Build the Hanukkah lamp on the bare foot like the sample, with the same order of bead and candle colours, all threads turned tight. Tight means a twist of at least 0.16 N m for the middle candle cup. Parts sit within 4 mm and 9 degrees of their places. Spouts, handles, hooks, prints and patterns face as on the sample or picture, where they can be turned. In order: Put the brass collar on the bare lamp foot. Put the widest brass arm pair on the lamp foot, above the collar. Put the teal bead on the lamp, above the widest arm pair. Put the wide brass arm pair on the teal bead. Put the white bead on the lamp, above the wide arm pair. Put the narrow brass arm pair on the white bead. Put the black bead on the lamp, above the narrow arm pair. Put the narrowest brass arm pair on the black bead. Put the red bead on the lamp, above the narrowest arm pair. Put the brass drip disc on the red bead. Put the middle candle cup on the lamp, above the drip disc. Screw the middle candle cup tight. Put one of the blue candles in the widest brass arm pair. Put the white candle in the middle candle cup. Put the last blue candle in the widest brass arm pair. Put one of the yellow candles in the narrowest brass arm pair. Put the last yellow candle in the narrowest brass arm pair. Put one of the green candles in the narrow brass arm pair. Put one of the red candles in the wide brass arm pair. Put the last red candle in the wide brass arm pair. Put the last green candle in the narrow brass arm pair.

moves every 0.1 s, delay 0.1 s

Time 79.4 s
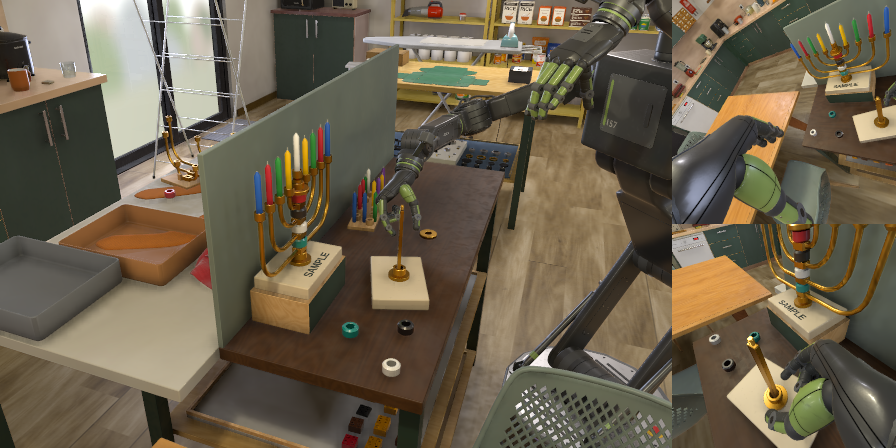C527 R536639541528577442407507464026t515518624i515575625m506544574r490541566l479539559e591606641 L592560487500600500593500536096t515512623i521394624m504394625r487393622l472396602e672554470

R529482530506484507500
R533482524506484508500
R538483515506484508500
R542483507506484507500
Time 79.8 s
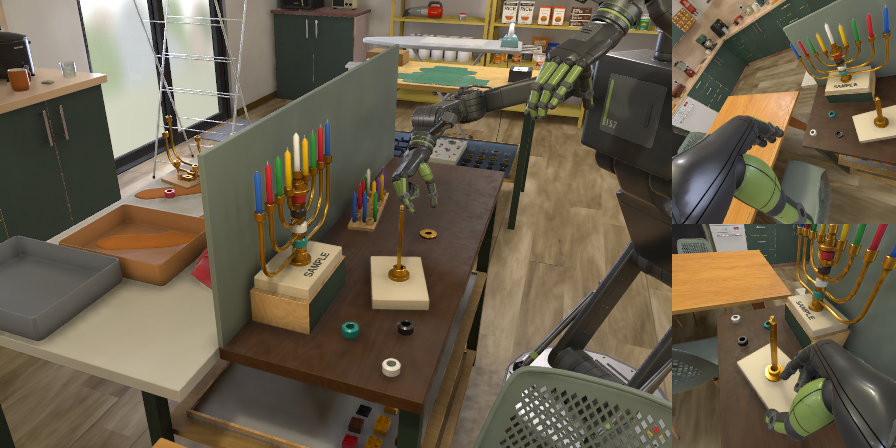C527 R550632552530585457417501444026t515518624i515575625m506544574r490541566l479539559e591602655 L592560487500600500593500536096t515512623i521394624m504394625r487393622l472396602e672554470

R544482502506484507500
R546481500506484508500
R545479502506484508500
R544478506506484507500
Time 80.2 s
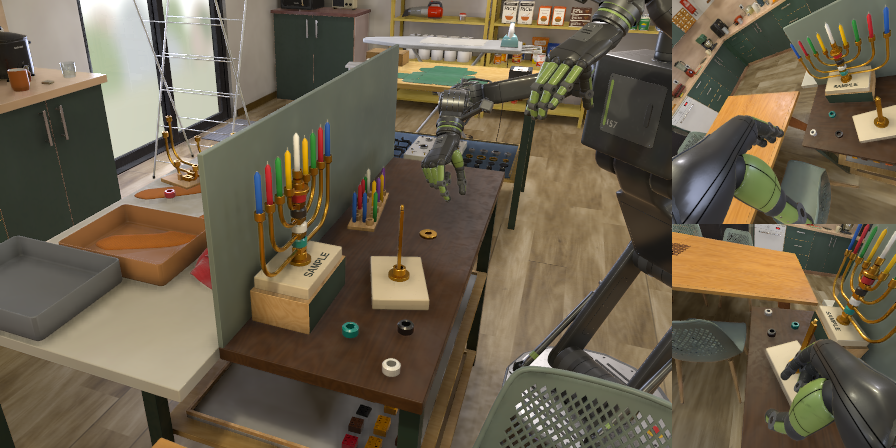C527 R569625553528592472432498426026t515518624i515575625m506544574r490541566l479539559e591597658 L592560487500600500593500536096t515512623i521394624m504394625r487393622l472396602e672554470

R543476510506484507500
R541475513506485507500
R540474516505485507500
R539474517505485507500
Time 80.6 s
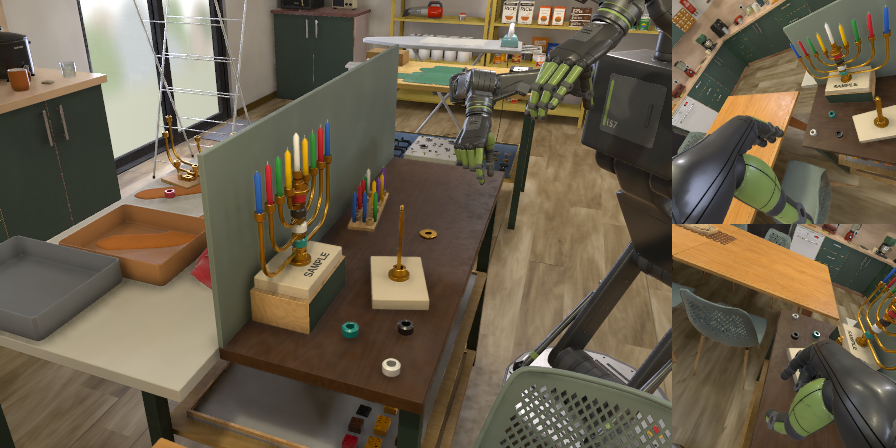C527 R585616558523596484448498414026t515518624i515575625m506544574r490541566l479539559e590592660 L592560487500600500593500536096t515512623i521394624m504394625r487393622l472396602e672554470

R532478515505487506500
R523483512504491504500
R514490507502495502500
hold
